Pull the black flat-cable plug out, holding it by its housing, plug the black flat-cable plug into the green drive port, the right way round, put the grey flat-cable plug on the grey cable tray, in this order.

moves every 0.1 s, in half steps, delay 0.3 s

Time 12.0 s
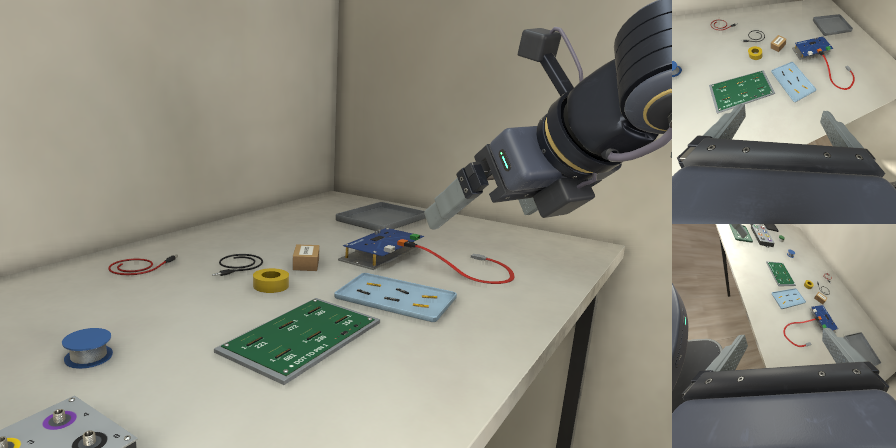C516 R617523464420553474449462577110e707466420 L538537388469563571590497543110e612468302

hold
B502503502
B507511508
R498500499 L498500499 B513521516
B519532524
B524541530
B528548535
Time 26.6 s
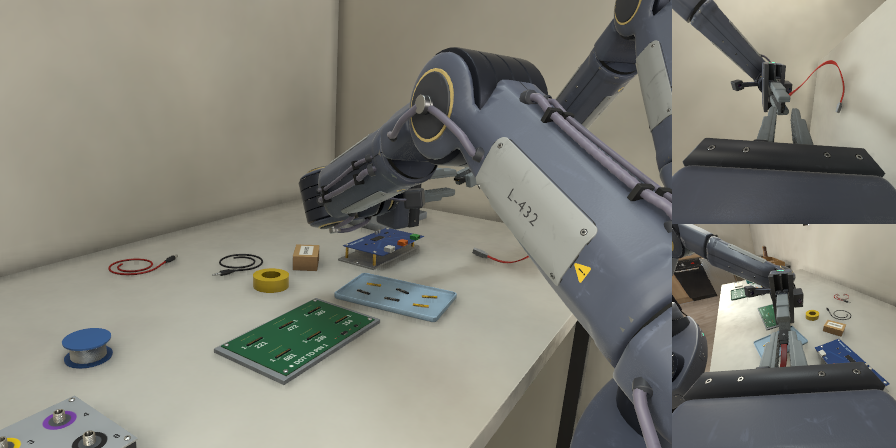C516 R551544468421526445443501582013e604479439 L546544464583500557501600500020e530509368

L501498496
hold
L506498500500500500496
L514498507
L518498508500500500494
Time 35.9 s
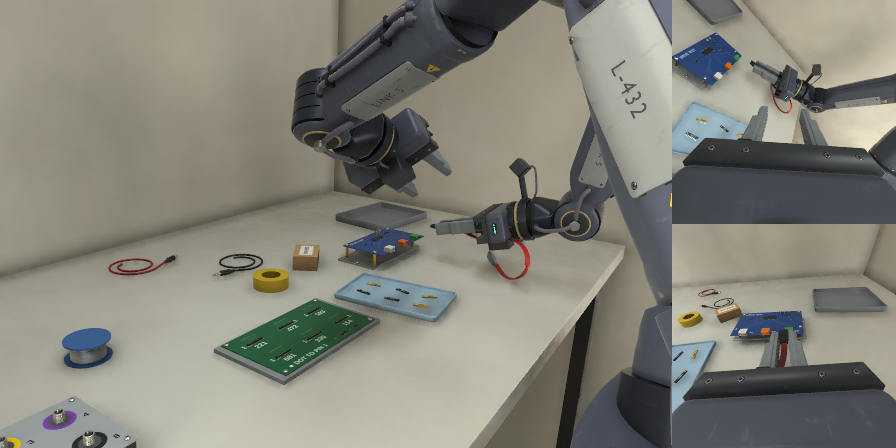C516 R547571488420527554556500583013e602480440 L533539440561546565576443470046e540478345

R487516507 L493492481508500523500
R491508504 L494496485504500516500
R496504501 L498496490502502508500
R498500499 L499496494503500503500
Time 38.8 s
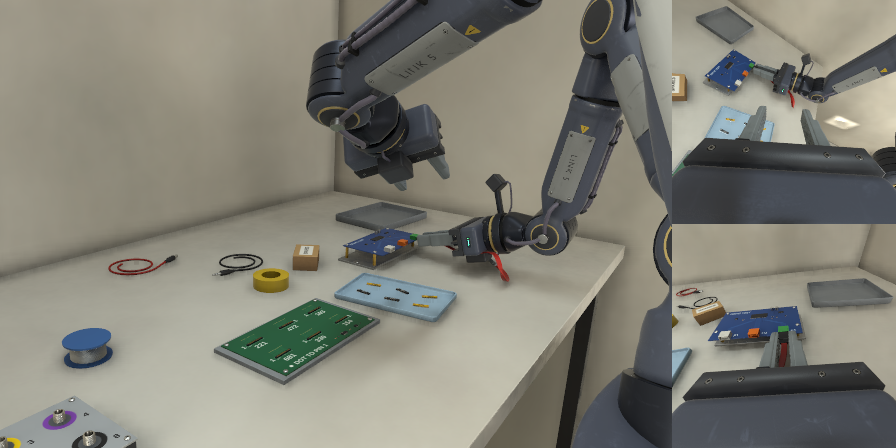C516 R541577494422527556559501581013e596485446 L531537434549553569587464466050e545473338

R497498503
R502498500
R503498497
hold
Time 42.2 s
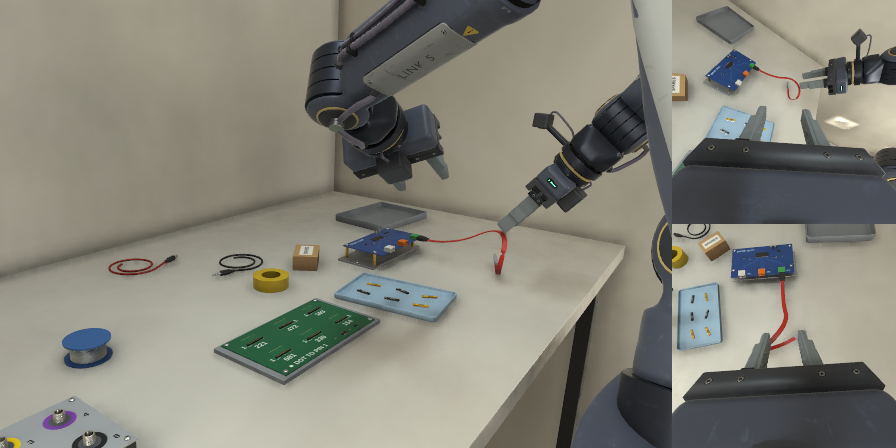C516 R572563471447577537557500582039e622463396 L530537434549553569587464466050e545473338

hold
hold
hold
hold
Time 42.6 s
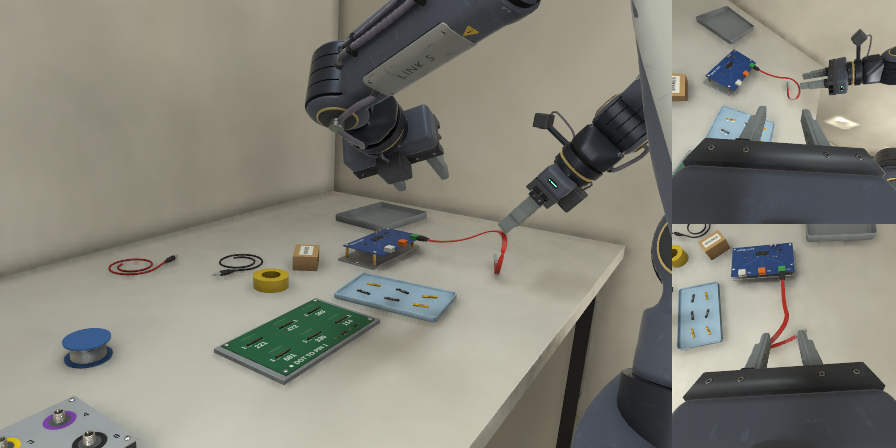C516 R572563471447577537557500582039e622463396 L530537434549553569587464466050e545473338

hold
hold
hold
hold
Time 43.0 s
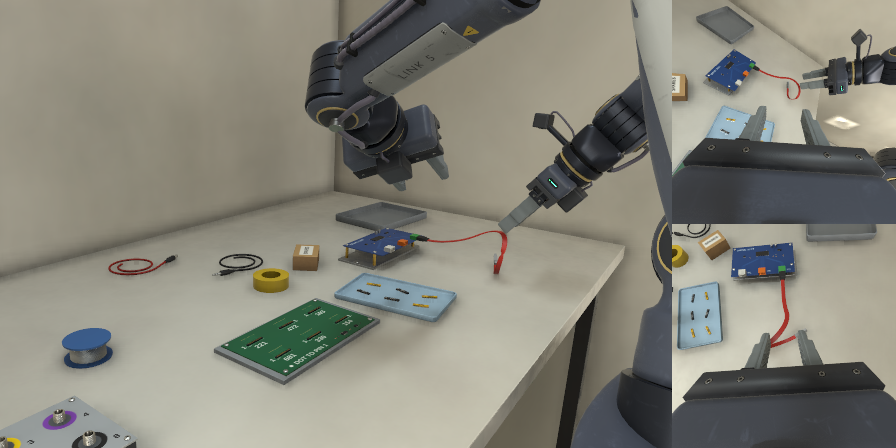C516 R572563471447577537557500582039e622463396 L530537434549553569587464466050e545473338

R510496506494512500500
R518494516485524500497
R521492519484528500500
R521494517484528500500
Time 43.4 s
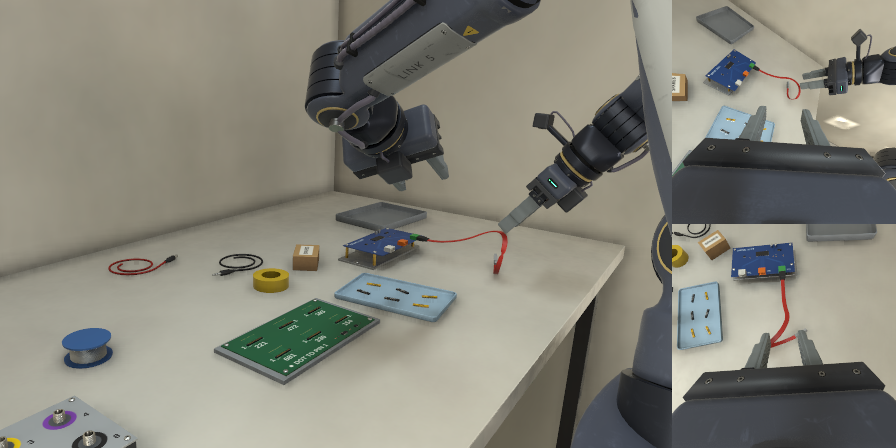C516 R573563471449577537560502580039e621463396 L530537434549553569587464466050e545473338

R518496516484528500500
R514500515484528500496
R509512512484528500500
R504524509484530500500
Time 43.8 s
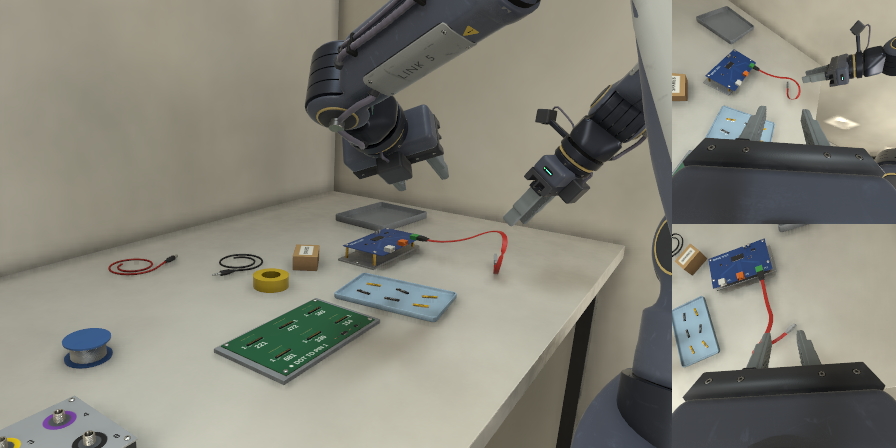C516 R577562476456582537575511565036e619463397 L530537434549553569587464466050e545473338

R495540505484528500500
R488548501485528500500
R487542499487522499500
R491528498492516500500
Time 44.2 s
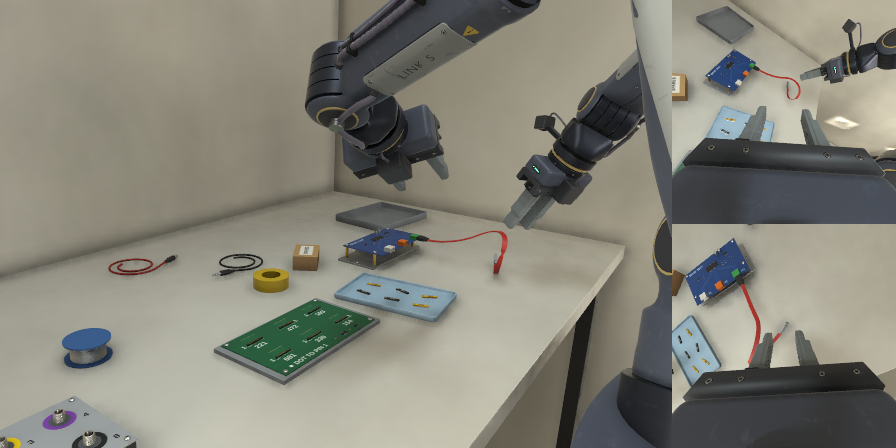C516 R578568478464587534587518546032e617464403 L530537434549553569587464466050e545473338

R495514497496510501500
R497506497498504500500
R500502498
hold
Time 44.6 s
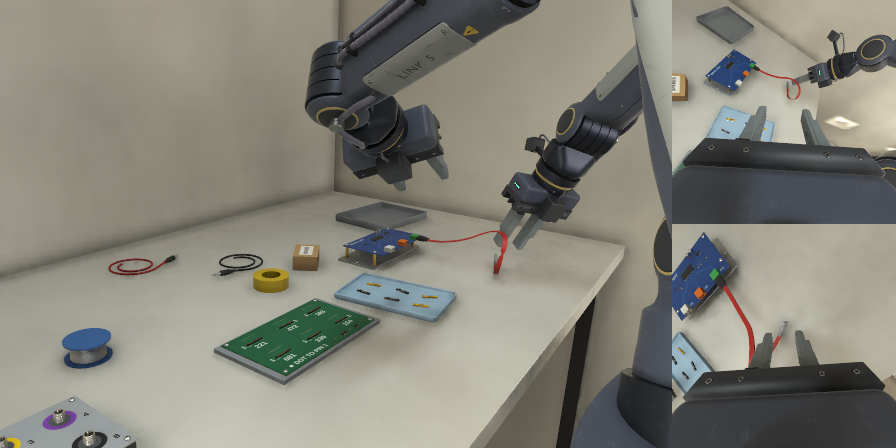C516 R575575479468589532592521533032e617465410 L530537434549552569587464466050e545473338

hold
hold
R498510500500502498497
R493520504500502498496
R491520504500502500500
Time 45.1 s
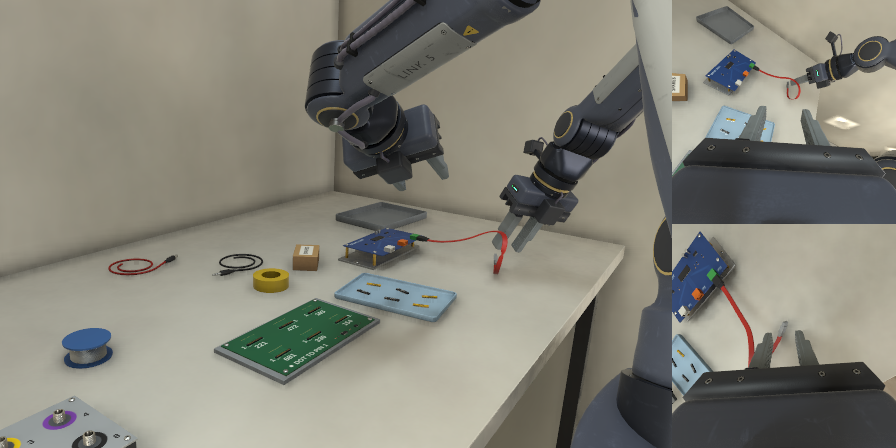C516 R575575479469589532592521533032e617466411 L530537434549552569587464466050e545473338

R492516502e489506521
R494514501502502500500e482504517
R492514502
R497512503501500498500
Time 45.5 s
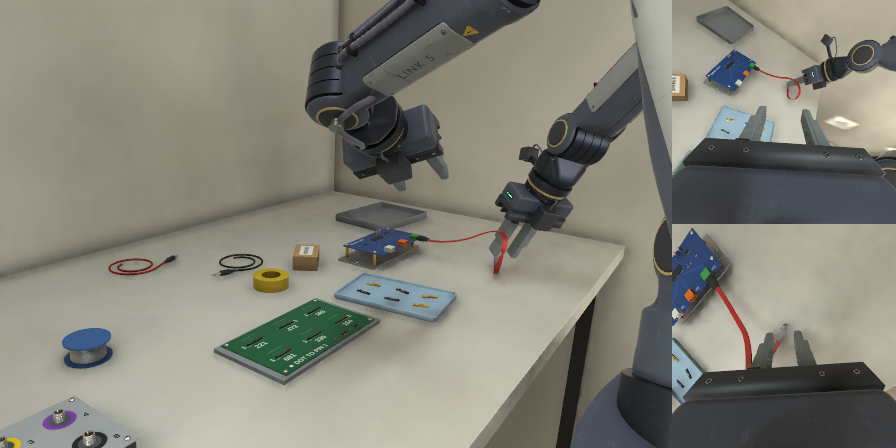C516 R574579480470590532593520531028e616467416 L530537435549553569587464466050e545473338

R500506502
R500500498
hold
hold
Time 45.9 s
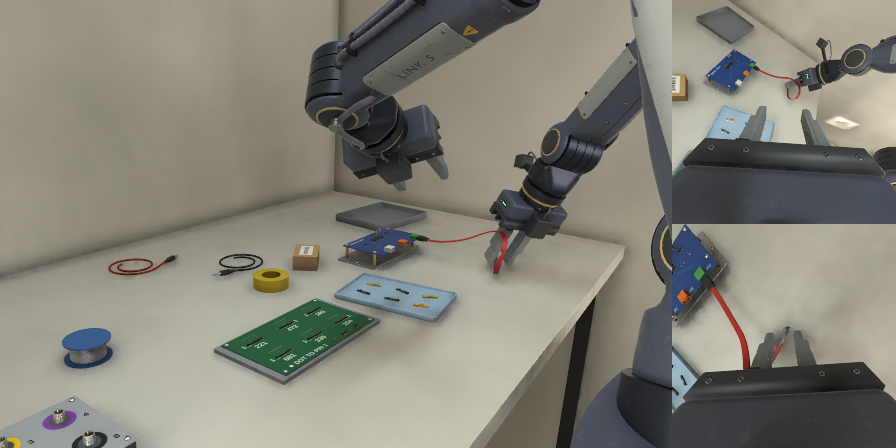C516 R573582481471590533593519531028e614468419 L530537434549553569587464466050e545473338

R500498498500500500472
hold
hold
hold
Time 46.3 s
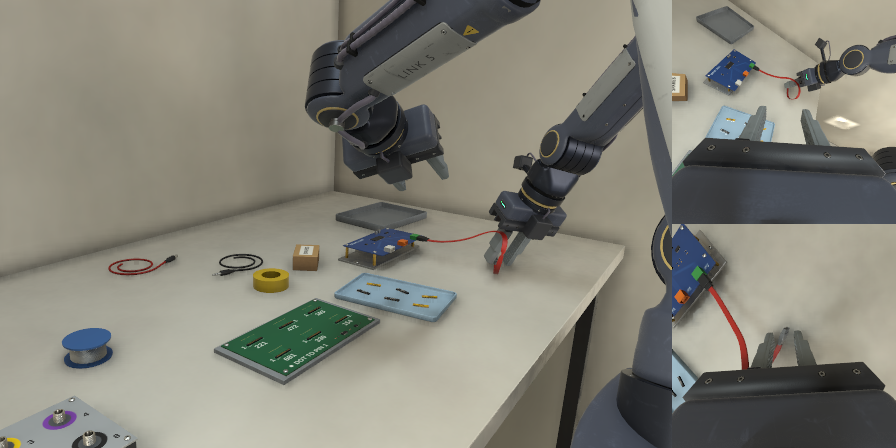C516 R573582481471590533593519531028e614468419 L530537434549552569587464466050e545473338

hold
hold
hold
hold
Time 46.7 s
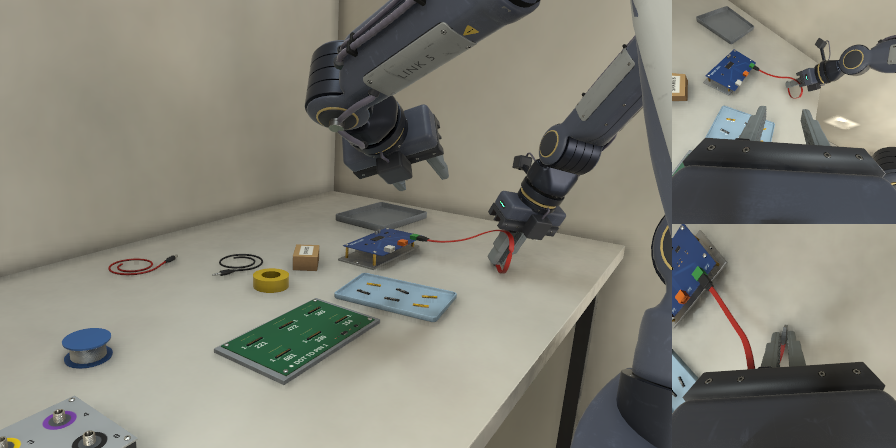C516 R572582481471590533593519531005e614468419 L530537434549552569587464466050e545473338

R509476520509488496500
R516456546516478490500
R508452558516474490500
R493460564516474490500
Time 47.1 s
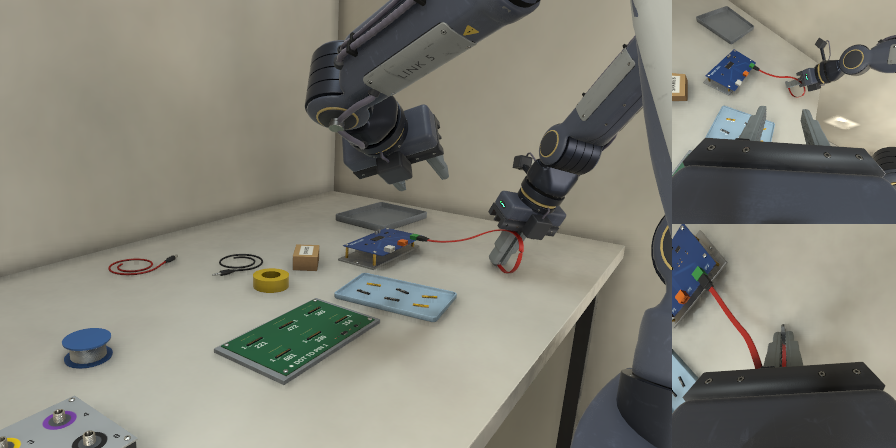C516 R573581483471589534592517535005e614468418 L530537434549553569587464466050e545473338

R472472571516476490500
R453480578516478490500
R442484582514478490500
R438486582515478492500
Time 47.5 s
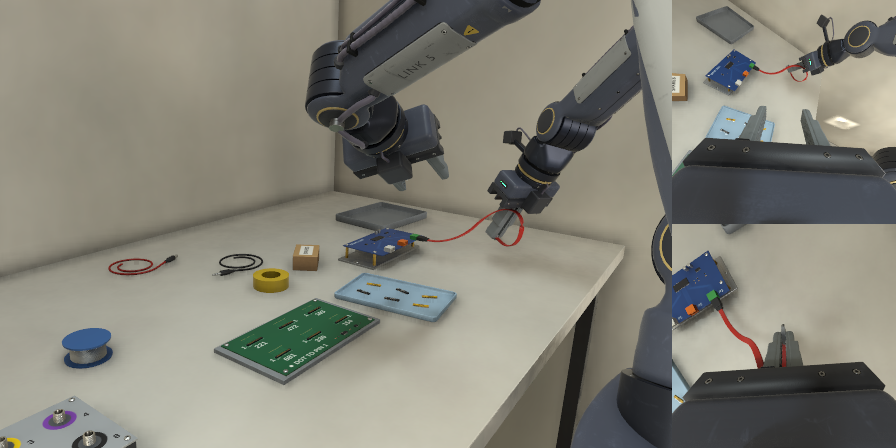C516 R572572497471587539585505553005e613469421 L530537434549552569587464466050e545473338

R436486582515478492500
R437488580515480492500
R437490580515478492500
R437494578515478492500
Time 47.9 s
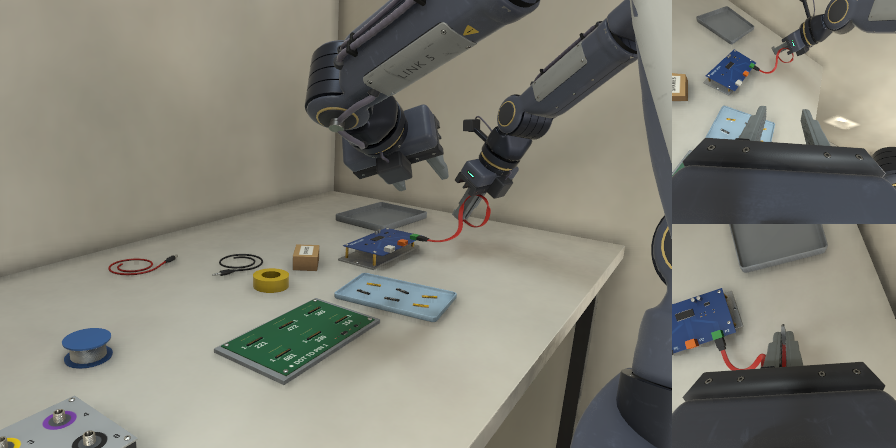C516 R558570515470585543575493566005e605474433 L530537434549553569587464466050e545473338

R438498573513484495500
R440502566507492496500
R443508560505494497500
R442512558506494499500
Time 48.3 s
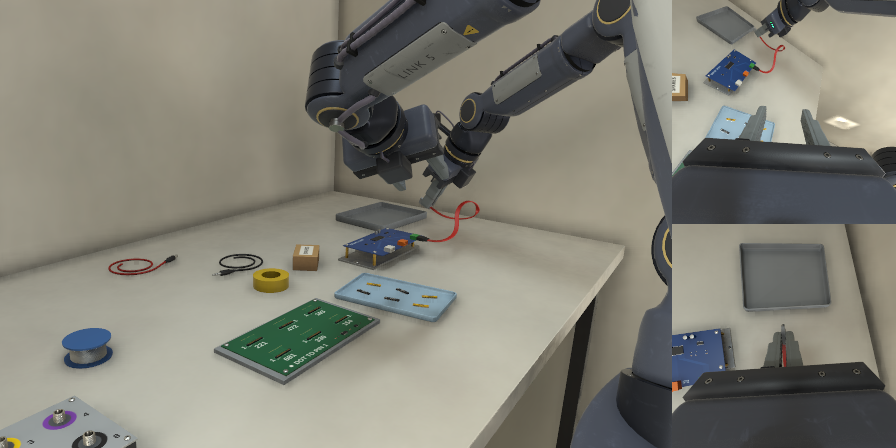C516 R544569532468583546563482575005e596484444 L530537434549553569587464466050e545472338

R442512556504496499500e460568545
R442514556504496499500e457576544
R456522546
R468526531
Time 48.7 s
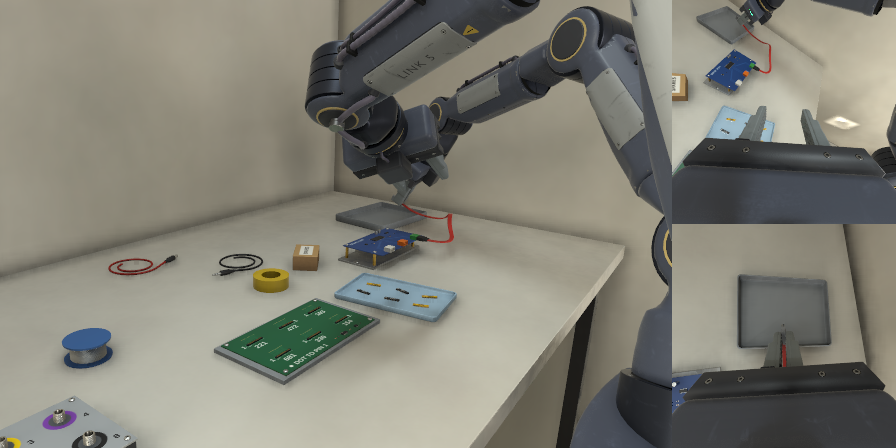C516 R531572546468583547560479577005e586496453 L530537434549552569587464466050e545472337

R482528517502498501500
R491526506
R498518500
R500510498
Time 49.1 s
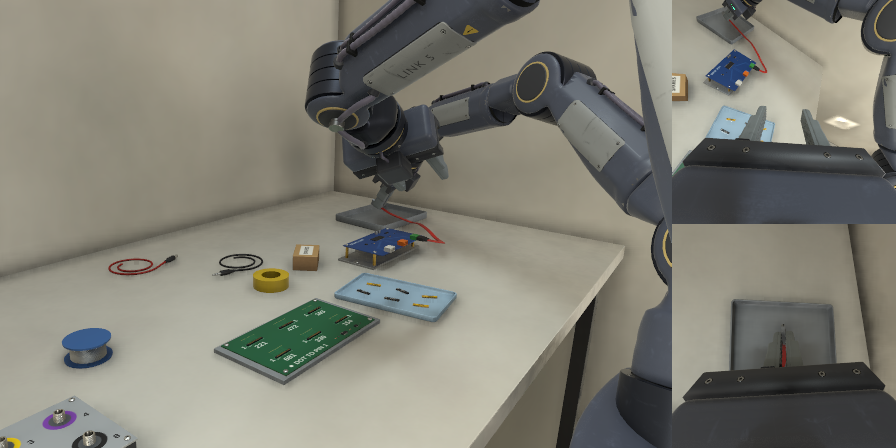C516 R524578554468582547558478578005e579509459 L530537434549552569587464466050e545472337

R501506498
hold
hold
hold
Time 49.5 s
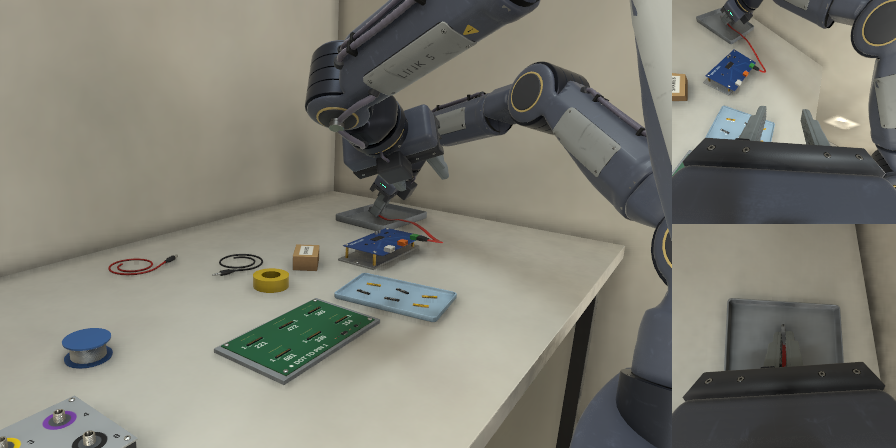C516 R523581554467582548558478578005e579511460 L530537434549552569587464466050e545472337

hold
R501500498500500500516
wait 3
R501498498
hold
R501486496
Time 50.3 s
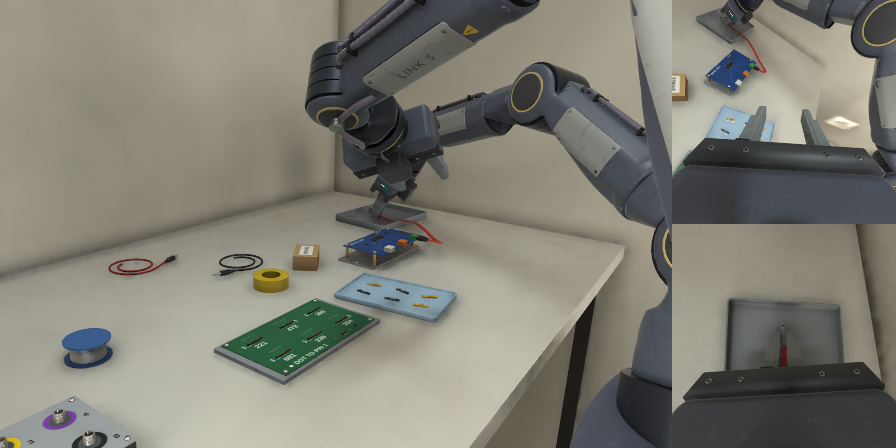C516 R524582554467582548558478578020e579511460 L530537434549553569587464466050e545472338

R501468496
R501452496
R504450493
R516444482500500506509
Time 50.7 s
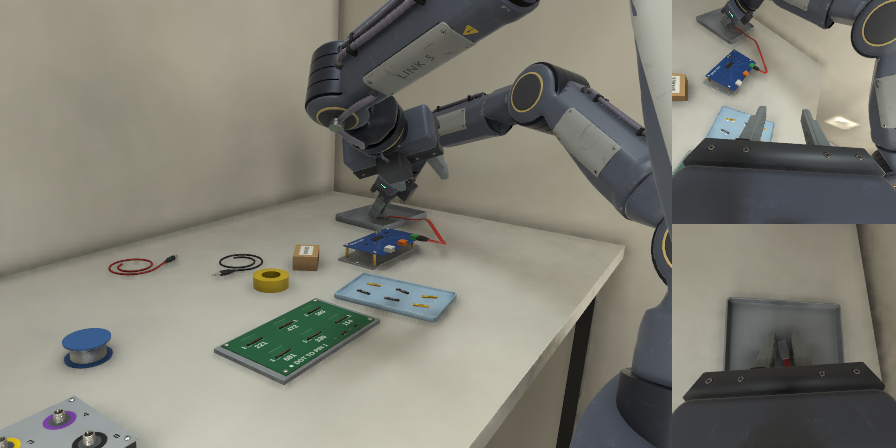C516 R524580554467582547558478578021e579509459 L530537434549553569587464466050e545472337

R530432464497498519500
R541422451495498528519
R546422445493498531500
R541432451495498528522
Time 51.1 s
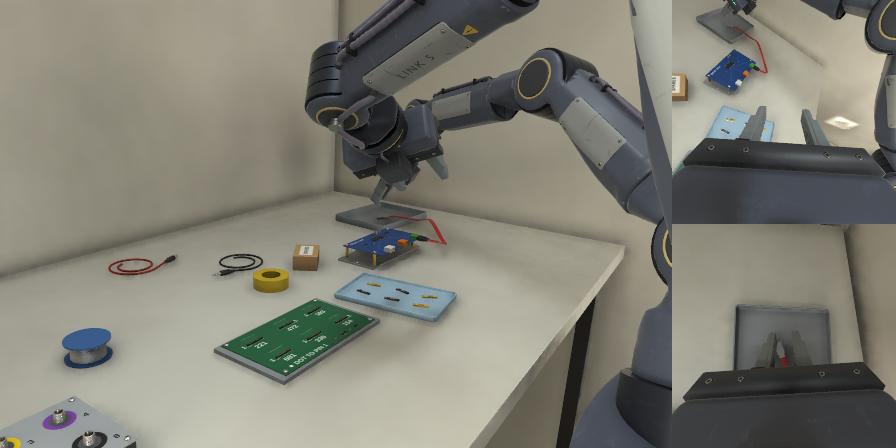C516 R526569551464581547559480578021e586500456 L530537434549552569587464466050e545472337

R530450464497498521500
R518468475497498513500
R511482485498498507500
R506490492
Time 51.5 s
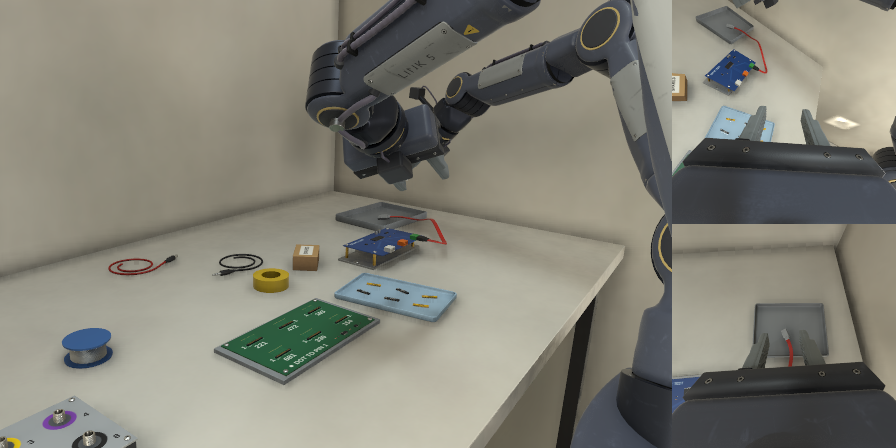C516 R535554541447573544560496580044e602487448 L530537434549552569587464466050e545472338

hold
hold
hold
R493524506500492502497
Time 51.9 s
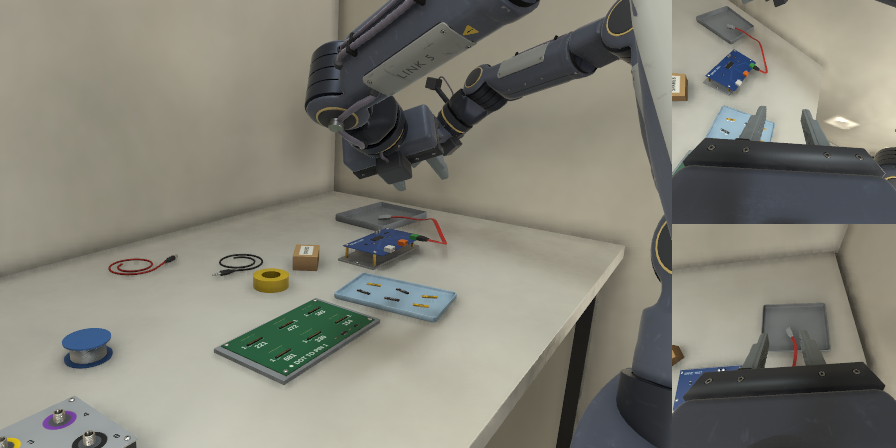C516 R537551539444571542560500580044e605486447 L530537434549553569587464466050e545473338

R485548516501484504493
R483562523501482504500e507562552
R483558521503480503496
R482556519503480503500
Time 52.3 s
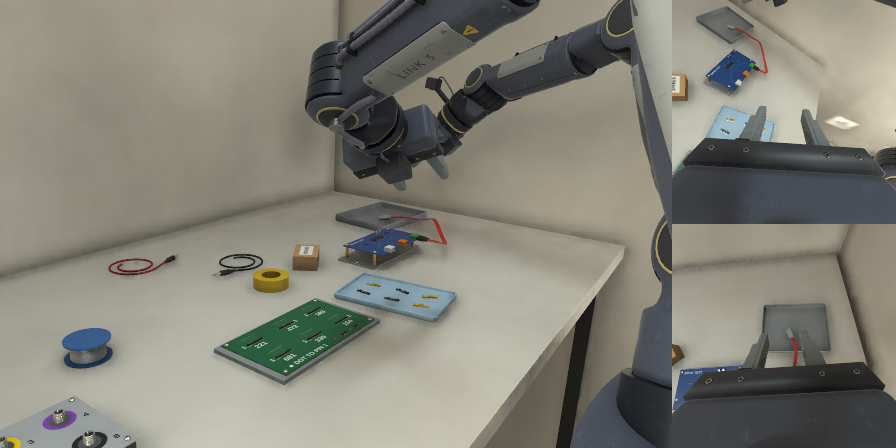C516 R536554540442571540557500582042e605491451 L530537434549552569587464466050e545472338

R482558517503482503497
R484556517503484503500
R485552514503484503500
R488538509500490502500
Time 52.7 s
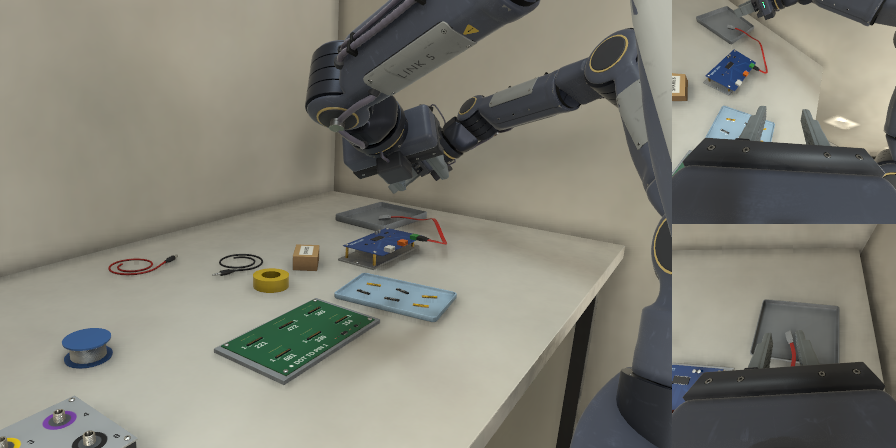C516 R531568545435569532544500590030e605505461 L530537434549552569587464466050e545472338

R491528504
R494518501
R498512499
R500506498
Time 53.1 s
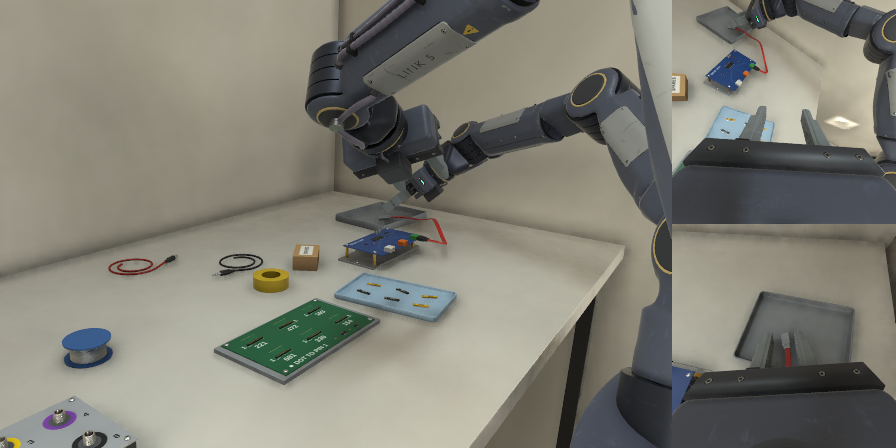C516 R528578548431567526535500594030e602515466 L530537434549553569587464466050e545472337

R500502498
hold
hold
R499496496500500500470
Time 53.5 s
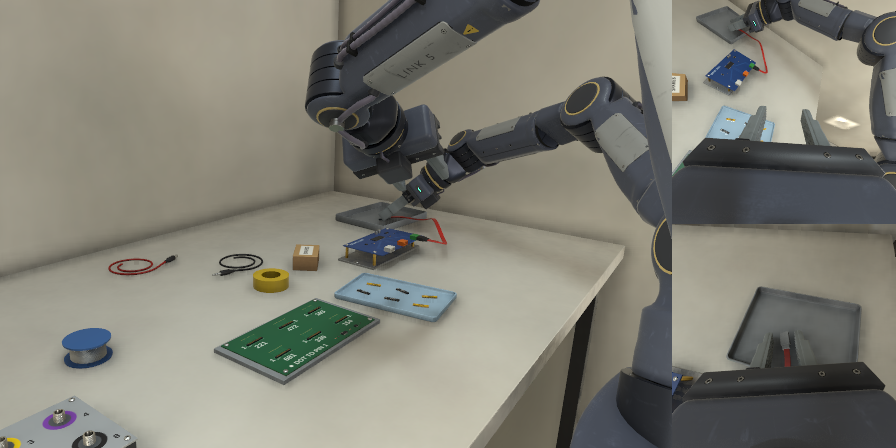C516 R528581548431567526535500593030e602517466 L530537434549552569587464466050e545472337

hold
R501498498
hold
hold
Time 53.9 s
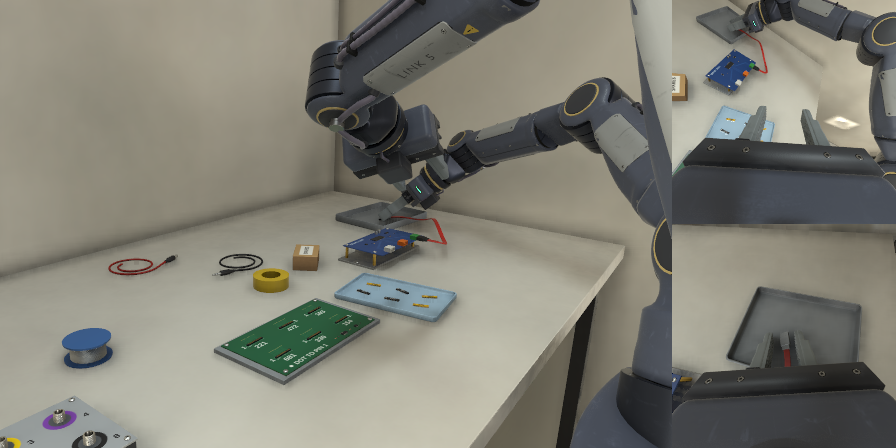C516 R527581548431567526536500593022e602517466 L530537434549552569587464466050e545472337

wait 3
R485496498499496496500
R467494500498494492500
R457494501498492490500
R461492500498492490500
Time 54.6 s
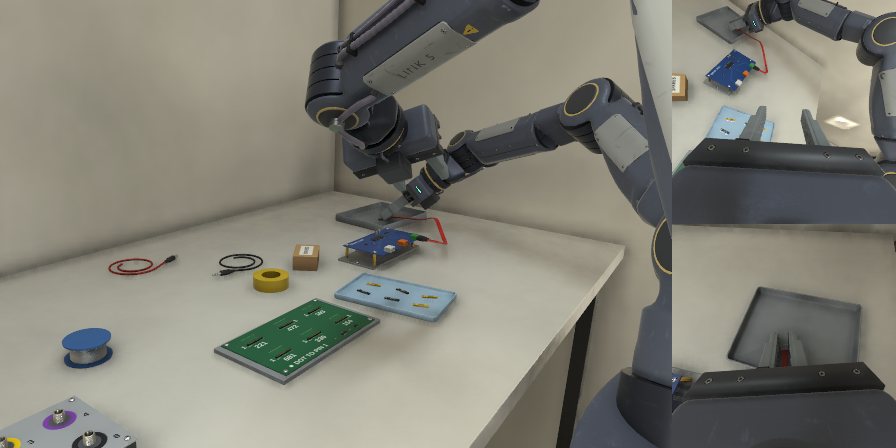C516 R527581548431567526535500594014e601517466 L530537434549552569587464466050e545472338

R469496500
R477502500501498496500
R485504498500498498500
R489502497
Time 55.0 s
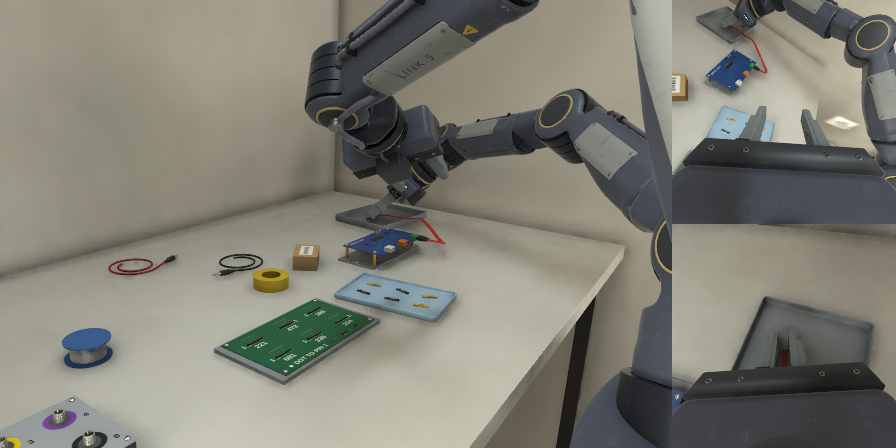C516 R519580549434573520530500595014e590523467 L530537434549553569587464466050e545472338

hold
R497502497
R497502497
hold
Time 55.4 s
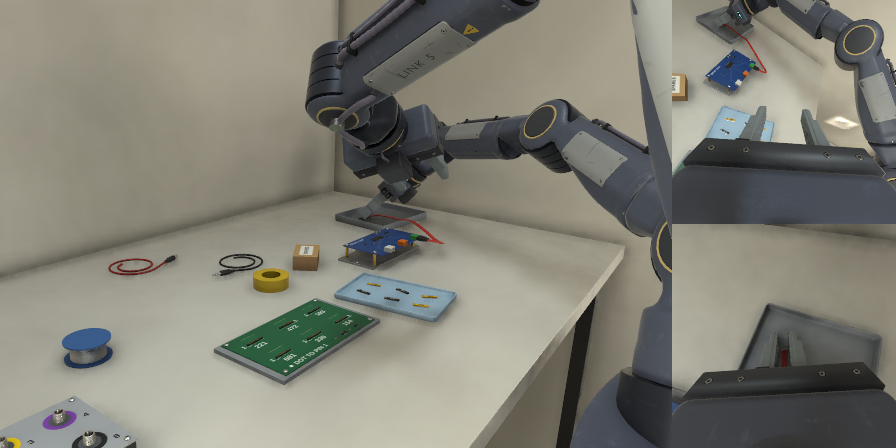C516 R516581549435573520529500596014e587525467 L530537434549552569587464466050e545472338

hold
hold
R499500496500500500510
R499500496500500500508
